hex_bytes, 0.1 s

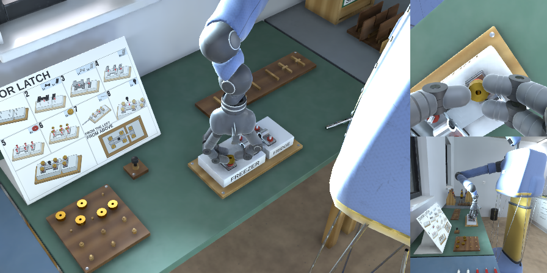R 74 1033 956, 0 100 0, -100 0 2, 11, tips 0 -20 159, 15 14 161, -15 14 160. Base. Camera 1111, 1 71 71, 100 -1 0

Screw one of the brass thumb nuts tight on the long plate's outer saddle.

80B8028037F0805839FFF8007E681A80081980D80081980D800800800
